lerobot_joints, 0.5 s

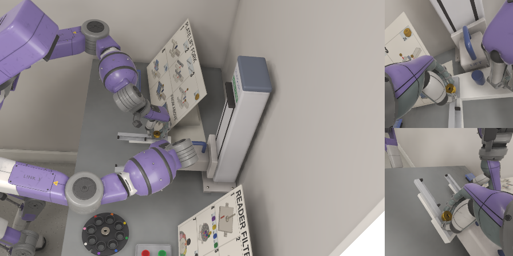R joints 112 16 -74 50 112 -91 -84, 579 -32 905, 0 1 -100, -46 89 1, 22, tips 15 27 124, 24 64 126, 6 64 125, -10 40 66. L joints 119 34 -92 104 50 -89 94, 580 106 906, 0 -1 -100, -93 -37 0, 21, tips 15 -27 124, 24 -63 125, 6 -64 125, -10 -40 66. Torso joints 365. Base. Camera 503 -811 2026, 14 64 -76, 99 -5 14
{"right_j1.pos": 111.6, "right_j2.pos": 15.6, "right_j3.pos": -73.8, "right_j4.pos": 49.6, "right_j5.pos": 111.7, "right_j6.pos": -90.6, "right_j7.pos": -83.8, "right_grip.pos": 23, "right_thumb_x.pos": 15.2, "right_thumb_y.pos": 26.9, "right_thumb_z.pos": 124.4, "right_index_x.pos": 23.6, "right_index_y.pos": 63.7, "right_index_z.pos": 125.6, "right_middle_x.pos": 6.1, "right_middle_y.pos": 63.7, "right_middle_z.pos": 124.8, "right_ring_x.pos": -10.0, "right_ring_y.pos": 40.4, "right_ring_z.pos": 66.1, "left_j1.pos": 118.7, "left_j2.pos": 34.2, "left_j3.pos": -91.9, "left_j4.pos": 104.5, "left_j5.pos": 50.2, "left_j6.pos": -88.8, "left_j7.pos": 93.5, "left_grip.pos": 22, "left_thumb_x.pos": 15.1, "left_thumb_y.pos": -27.1, "left_thumb_z.pos": 124.2, "left_index_x.pos": 23.7, "left_index_y.pos": -63.5, "left_index_z.pos": 125.3, "left_middle_x.pos": 6.4, "left_middle_y.pos": -63.7, "left_middle_z.pos": 125.2, "left_ring_x.pos": -9.9, "left_ring_y.pos": -40.3, "left_ring_z.pos": 66.4, "t1.pos": 365.4, "forward.pos": 0.0, "left.pos": 0.0, "turn_left.pos": 0.0}

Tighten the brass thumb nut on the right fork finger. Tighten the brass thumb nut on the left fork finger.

{"right_j1.pos": 111.9, "right_j2.pos": 32.2, "right_j3.pos": -80.6, "right_j4.pos": 82.1, "right_j5.pos": 98.3, "right_j6.pos": -60.2, "right_j7.pos": -28.1, "right_grip.pos": 0, "right_thumb_x.pos": 18.7, "right_thumb_y.pos": 59.7, "right_thumb_z.pos": 111.7, "right_index_x.pos": 21.2, "right_index_y.pos": 47.3, "right_index_z.pos": 118.9, "right_middle_x.pos": 5.2, "right_middle_y.pos": 51.1, "right_middle_z.pos": 118.3, "right_ring_x.pos": -10.0, "right_ring_y.pos": 40.5, "right_ring_z.pos": 61.3, "left_j1.pos": 119.8, "left_j2.pos": 45.0, "left_j3.pos": -93.2, "left_j4.pos": 104.5, "left_j5.pos": 62.9, "left_j6.pos": -57.8, "left_j7.pos": 44.7, "left_grip.pos": 1, "left_thumb_x.pos": 17.7, "left_thumb_y.pos": -58.0, "left_thumb_z.pos": 113.4, "left_index_x.pos": 21.6, "left_index_y.pos": -48.4, "left_index_z.pos": 119.9, "left_middle_x.pos": 5.2, "left_middle_y.pos": -48.8, "left_middle_z.pos": 117.9, "left_ring_x.pos": -9.9, "left_ring_y.pos": -40.4, "left_ring_z.pos": 61.6, "t1.pos": 364.8, "forward.pos": 0.1, "left.pos": 0.2, "turn_left.pos": 0.0}
